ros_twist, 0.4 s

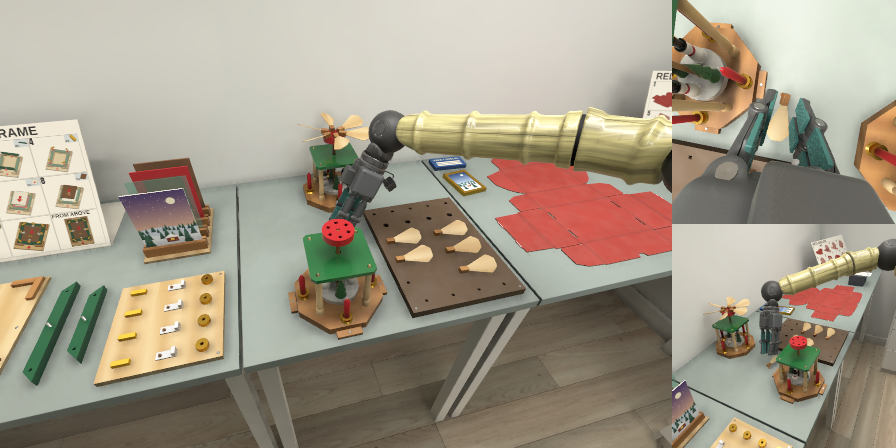R 713 100 69, -32 38 -87, 94 27 -23, 28. Camera 134 13 574, 74 13 -66, 17 -99 0

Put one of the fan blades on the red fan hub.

twist: {linear: {x: 0.004, y: 0.039, z: -0.003}, angular: {x: 0.51, y: 0.41, z: -0.09}}
gripper: {position: 0.028}
